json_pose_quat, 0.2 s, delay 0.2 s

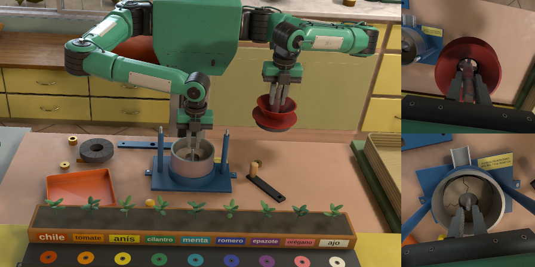R 571 -5 906, 0 0 -100, -1 100 0, 16. L 551 244 1068, -1 0 -100, 0 100 0, 22. Base. Camera 1823 -74 1791, -83 6 -56, 3 100 6
{"right": {"position": [0.571, -0.005, 0.906], "rotation": [0.000, -0.003, 1.000, 0.001], "gripper": 0.016}, "left": {"position": [0.551, 0.244, 1.068], "rotation": [0.004, -0.002, -1.000, -0.001], "gripper": 0.022}, "base": [0.000, 0.000, 0.000]}

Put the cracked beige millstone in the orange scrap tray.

{"right": {"position": [0.570, -0.005, 0.888]}, "left": {"position": [0.551, 0.244, 1.071], "gripper": 0.000}}
